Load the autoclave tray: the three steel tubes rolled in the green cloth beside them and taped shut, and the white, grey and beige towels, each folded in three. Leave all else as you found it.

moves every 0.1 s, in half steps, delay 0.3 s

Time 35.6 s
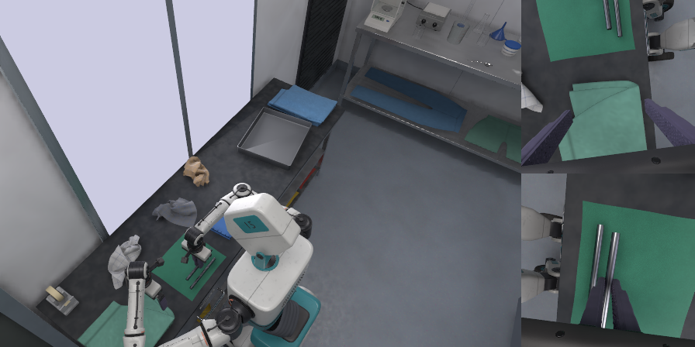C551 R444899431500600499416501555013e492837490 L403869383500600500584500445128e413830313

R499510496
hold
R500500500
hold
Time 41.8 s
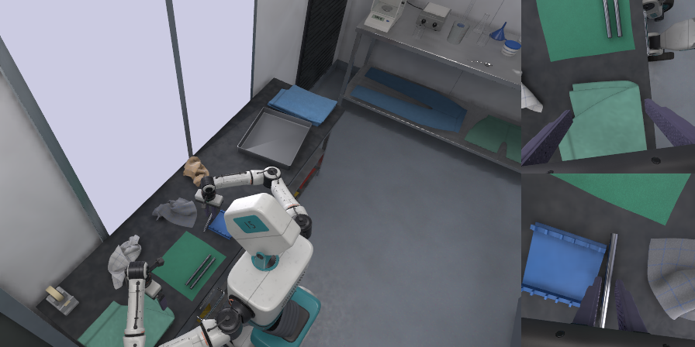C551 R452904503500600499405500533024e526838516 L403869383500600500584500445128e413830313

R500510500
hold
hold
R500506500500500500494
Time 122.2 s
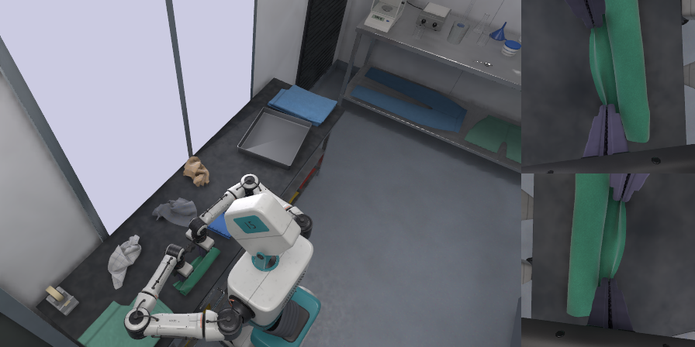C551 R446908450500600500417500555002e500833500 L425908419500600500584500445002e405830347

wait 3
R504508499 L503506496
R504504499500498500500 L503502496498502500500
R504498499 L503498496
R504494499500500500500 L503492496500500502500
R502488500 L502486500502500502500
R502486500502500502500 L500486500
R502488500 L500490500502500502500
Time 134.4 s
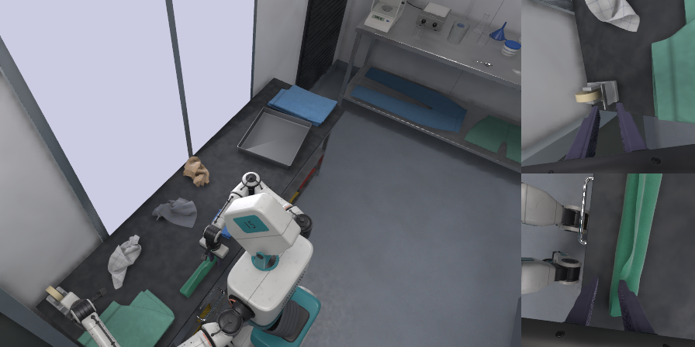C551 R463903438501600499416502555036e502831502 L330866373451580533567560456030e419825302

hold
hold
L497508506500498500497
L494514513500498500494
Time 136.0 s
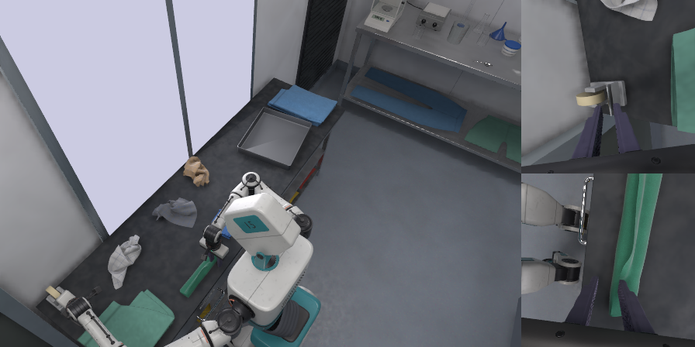C551 R463903438502600499416502555036e502831502 L321875379449579534567561458020e414827310

L495506503
L498506502
hold
hold
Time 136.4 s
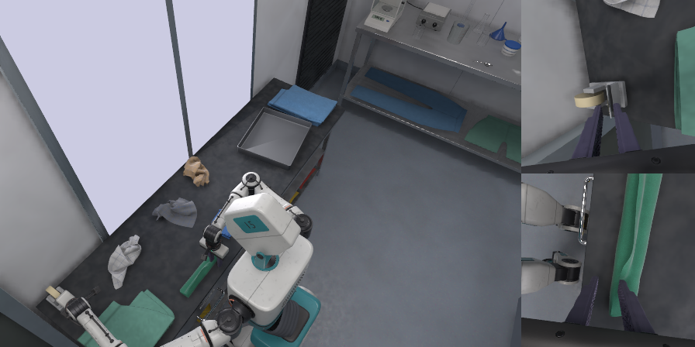C551 R463903438502600499416502555036e502831502 L319878380449579534567561458020e413828312

hold
L498500500
L496502499
L496502499
L496502497
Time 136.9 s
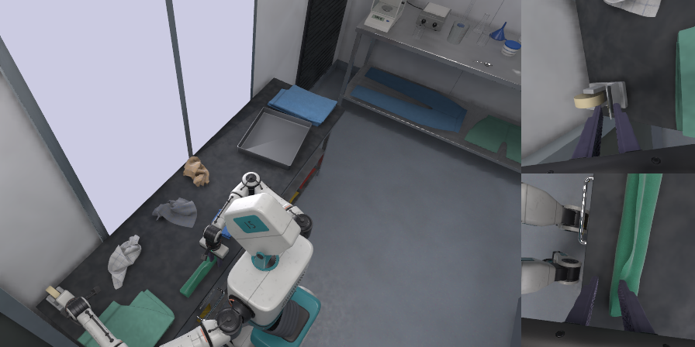C551 R463903438502600499416502555036e502831502 L319879380449579534567561458020e413828312

hold
hold
L500500500500500500494
hold
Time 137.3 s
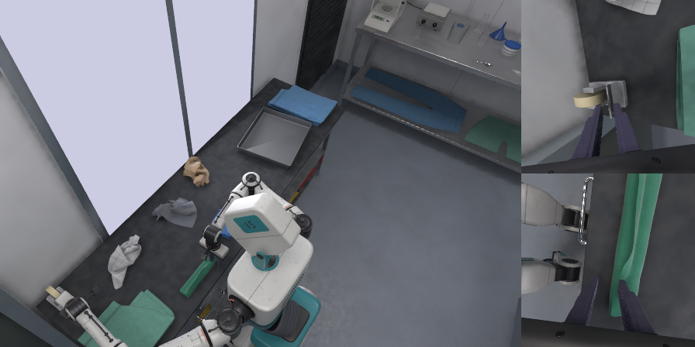C551 R463903438502600499416502555036e502831502 L318879380449579534567561457020e413828312

hold
hold
L500500500500500500495
hold
L500500500500500500493
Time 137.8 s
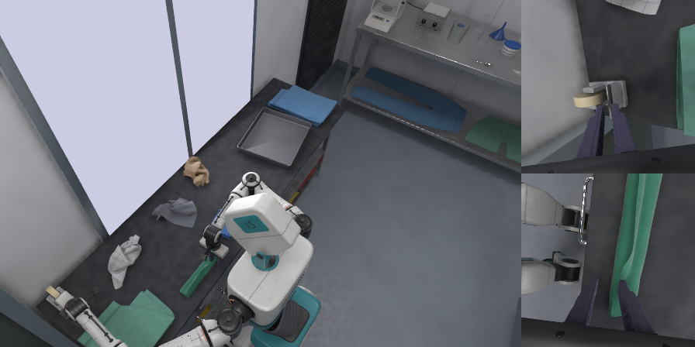C551 R463903438502600499416502555036e502831502 L318879380449579534567561457014e413828312

hold
hold
hold
hold
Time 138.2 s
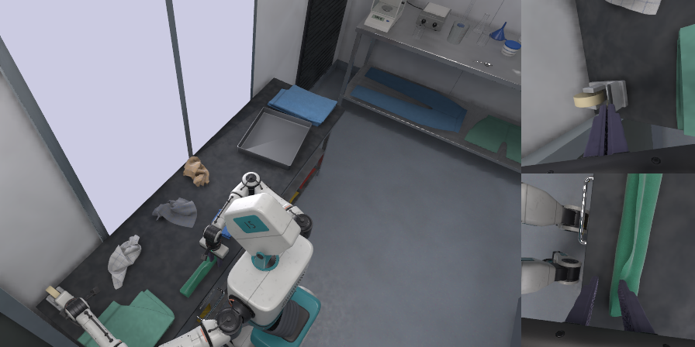C551 R463903438502600499416502555036e502831502 L318879380449579534567561457002e413828312

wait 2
L498498502
L495496503
L495496503
L495496503
L495494505
L495494505
L495494503
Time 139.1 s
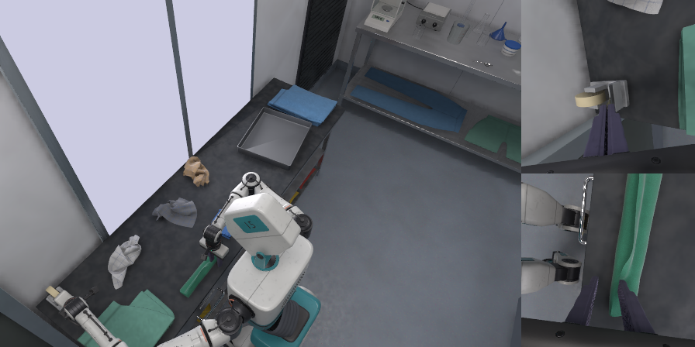C551 R463903438502600499416502555036e502831502 L317879380449579534567561457002e413828313

L495494503
hold
hold
L500496500
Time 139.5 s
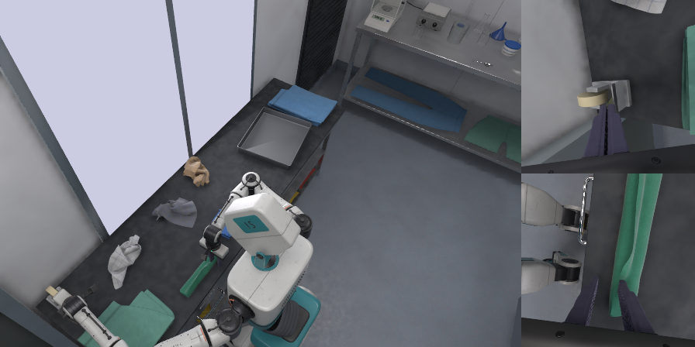C551 R463903438502600499416502555036e502831502 L316878381449579534567561457002e412828315

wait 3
L500496500500500500500
L498496502500500498500
L495496503498500498500
L495494505496500497500
L493494505497500495500
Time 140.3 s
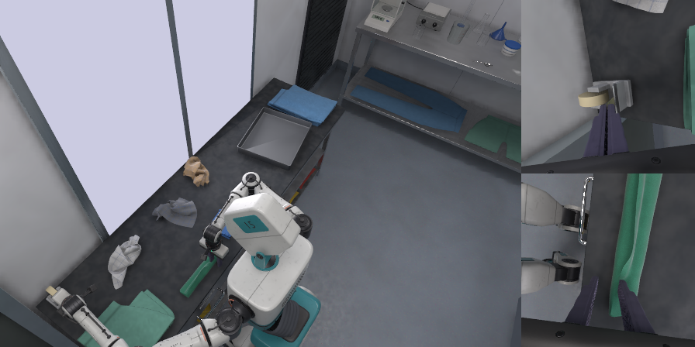C551 R463903438502600499416502555036e502831502 L315878381449579534567561457002e412828316

L493494505497500495500
L493494505497500495500
L493496505497500495500
L493496505497500495500
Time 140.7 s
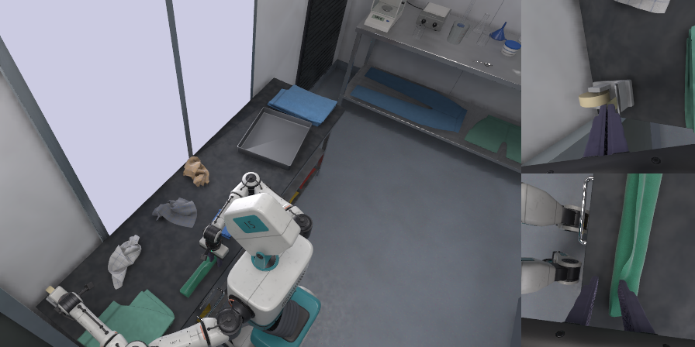C551 R463903438502600499416502555036e502831502 L314877382452582532569558456002e410827320

L495494505
L495492503498500498500
L495492503496500497500
L495492505497500495500
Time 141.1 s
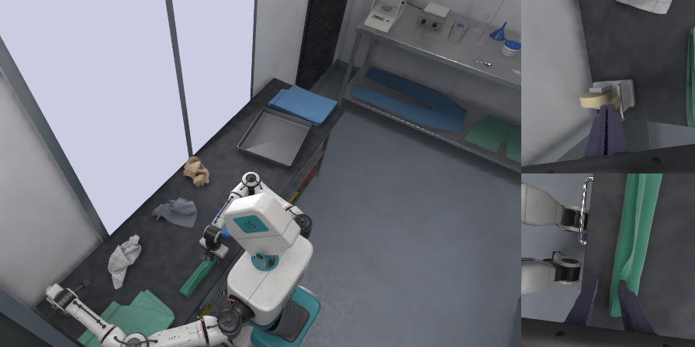C551 R463903438502600499416502555036e502831502 L312877383455584530571554455002e408826326

L493494503497500495500
L493492503
L495492503496498497500
L495492503
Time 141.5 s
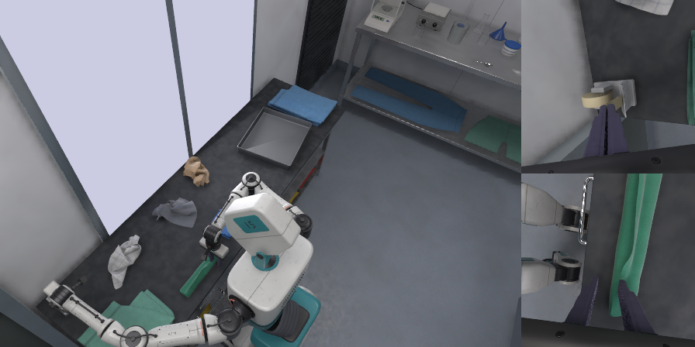C551 R463903438502600499416502555036e502831502 L311875384458586528572551454002e407825331

L495492503498500498500
L496492501498500498500
L496494501498500498500
hold
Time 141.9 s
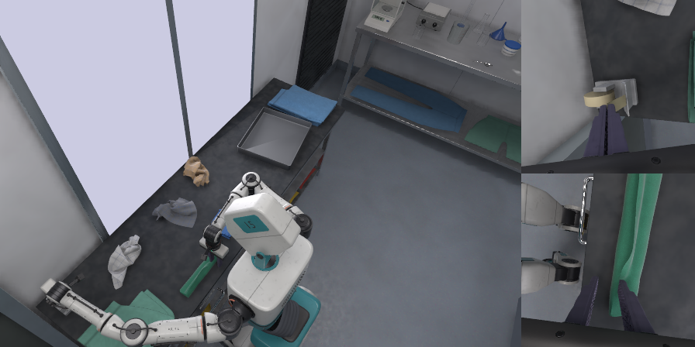C551 R463903438502600499416502555036e502831502 L310874385459587527574549453002e406824337

hold
hold
hold
hold
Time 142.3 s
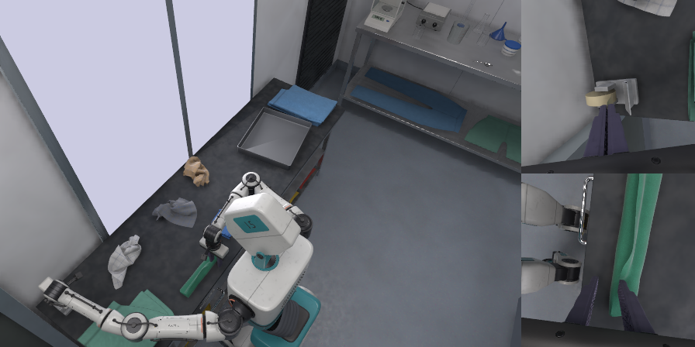C551 R463903438502600499416502555036e502831502 L309872385460588526574548453002e406823341

hold
hold
L507492497
L514484492502500502500
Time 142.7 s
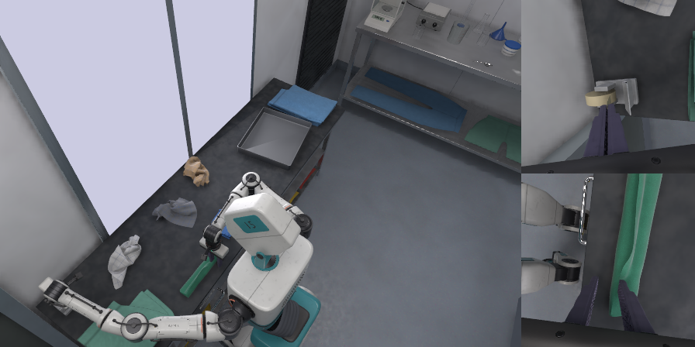C551 R463903438502600499416502555036e502831502 L309873385460588526574548453002e406823341

R500500500 L518476487503500505500
L521476485e511488447
L523476486504500503500
L525476486503500505500
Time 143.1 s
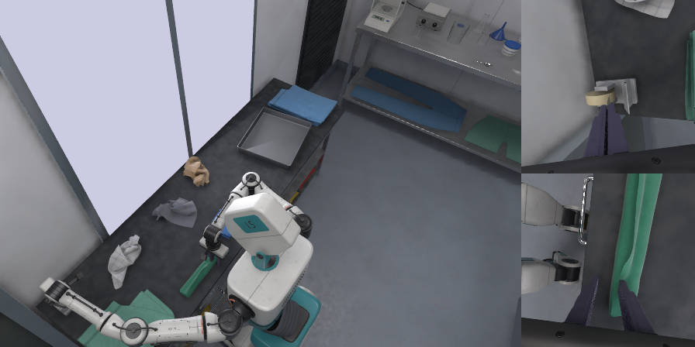C551 R463903438502600499416502555036e502831502 L311870384459587527574549453002e406822337

L527482484
L529488487502500502500
L530494491504500503500
L536498494
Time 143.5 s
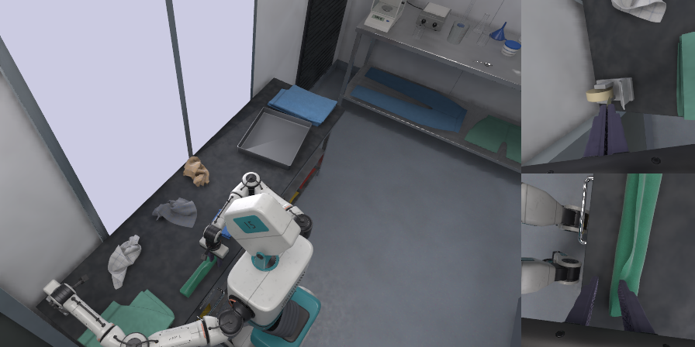C551 R463903438502600499416502555036e502832502 L316865381456585528572552454002e409821325

L544500501502502500500
L551500511
L558500518502500502500
L563502525
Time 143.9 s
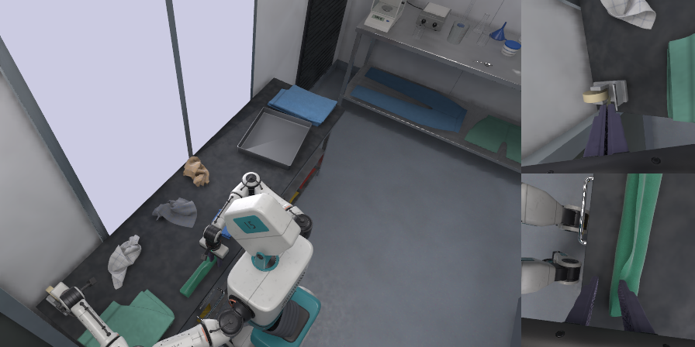C551 R463903438502600499416502555036e502832502 L324864379454584530571555455002e412822315

L568502530502502500500
L573502535502502500500
L577502537e508494487
L578502540500500500500
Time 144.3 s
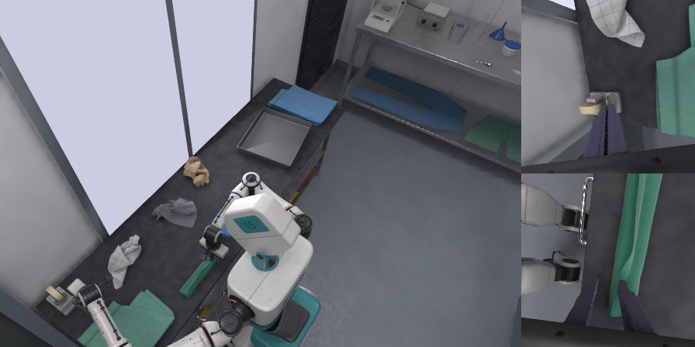C551 R463903438502600499416502555036e502832502 L335864383453583530570556455002e416823308

L580502540500502502500
L582504540
L580504540
L580502542
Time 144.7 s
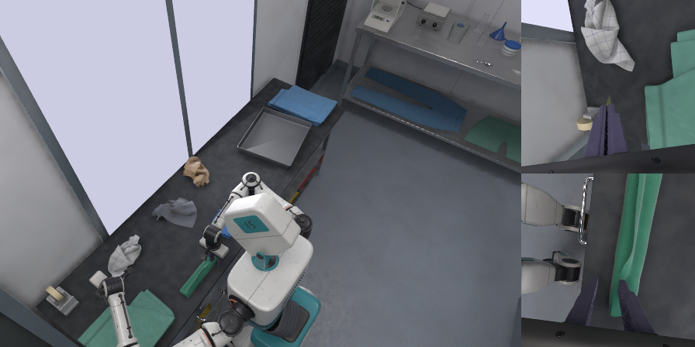C551 R463903438502600499416502555036e502832502 L353864393451582531568558456002e418822305

L576502539502500500500
L573504535
L568504530
L566504528e488488524
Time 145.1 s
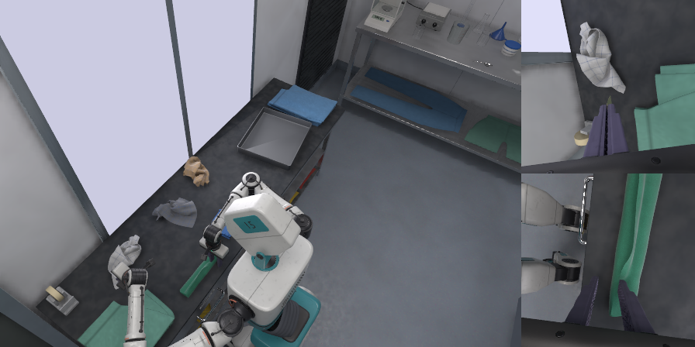C551 R463903438502600499416502555036e502832502 L371865402451581532568559455002e417822307

L563508521e490488523
L562512519498502498500e490490525
L562518517497502495500e488492533
L564520517497500495500
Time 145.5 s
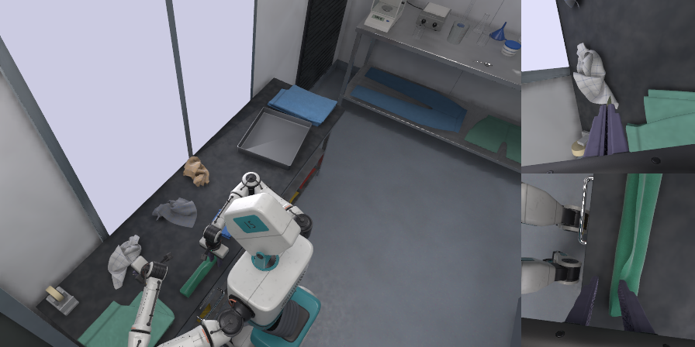C551 R463903438502600499416502555036e502831502 L386865409450580533567559456002e414820311

L566524517497500495500
L564528515497500495500
L560530514497500493500
L557528512495500493500
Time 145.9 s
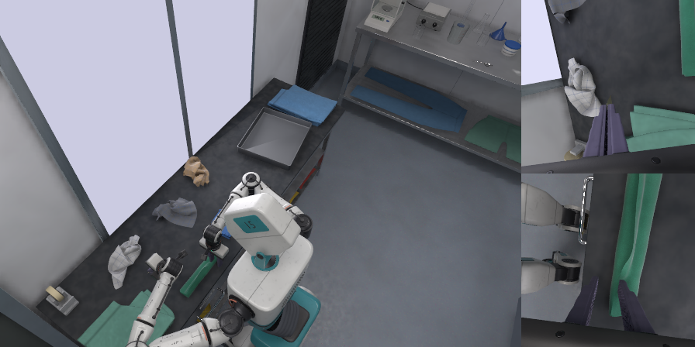C551 R463903438502600499416502555036e502831502 L399869412452582531568557455002e411819318

L551526511495500493500
L545524510497502495500
L535520506497502495500
L526514504
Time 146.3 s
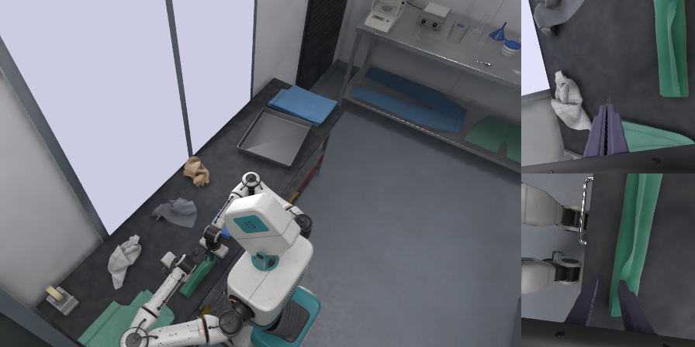C551 R463903438502600499416502555036e502831502 L412875416456585529571553453002e408818328

L513506504
hold
L500500500
hold
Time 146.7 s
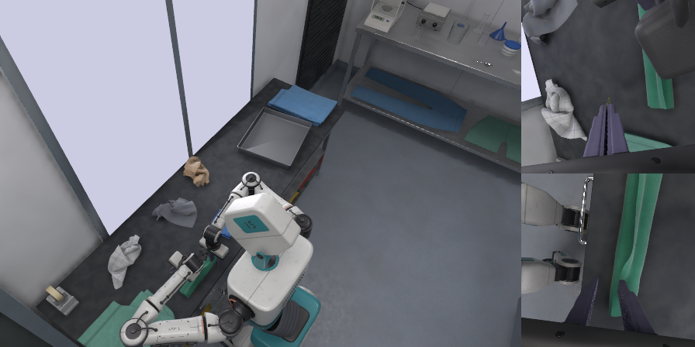C551 R463903438502600499416502555036e502831502 L419879417458586528572550452002e407819335

L502500500
L508504503498500498500
L513508506
L519510509498500498500e498492522
L523512510497500495500e499494528
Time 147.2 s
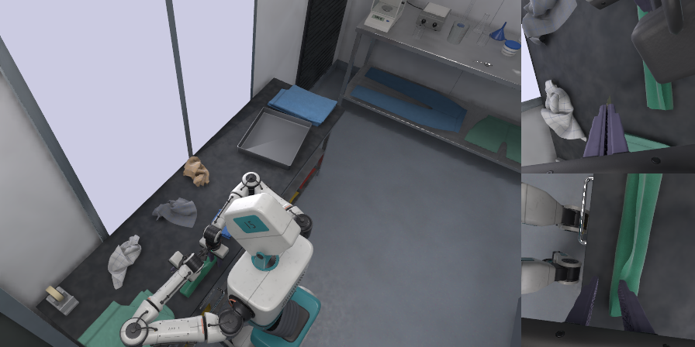C551 R463903438502600499416502555036e502831502 L419879417458586528572550452002e407819336

L527512511497500495500
L529512511497500495500
L529514511497500495500
L527514511
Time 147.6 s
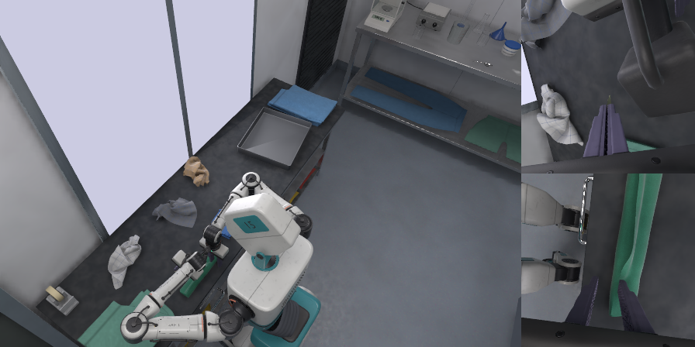C551 R463903438502600499416502555036e502832502 L423881419460588526573548451002e406818341

L527516509499500496500
L525514508499500496500
L519514505498500498500
L518514503498500498500
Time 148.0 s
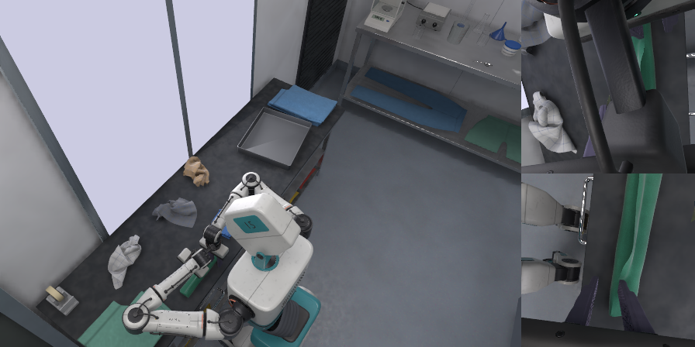C551 R463903438502600499416502555036e502832502 L429884422462589525574545450002e406819348

L514514500
L510512500
L510512500
L509514497
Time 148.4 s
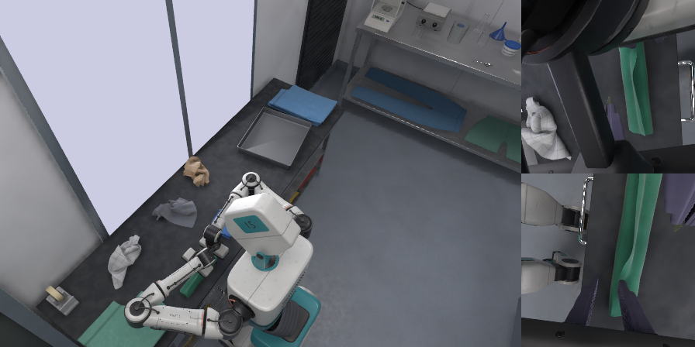C551 R463903438502600499416502555036e502832502 L434887423464590523575543450002e406821353

L509512497
L509508497
L509506495
L507504493
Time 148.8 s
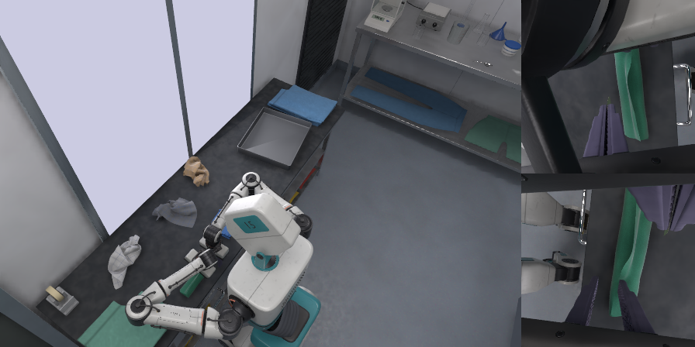C551 R463903438502600499416502555036e502832502 L436890423464590523576543450002e406822355

L507504493
L509502493
L511502494
L509502493
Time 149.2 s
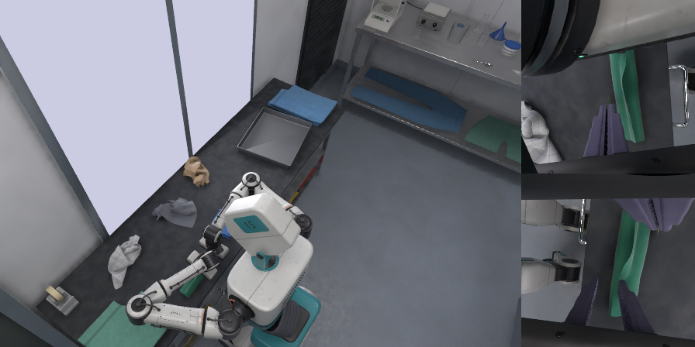C551 R463903438502600499416502555036e502832502 L438892422465591524576543450002e406823356

L507502495
L507502495
L507502495
L505500497
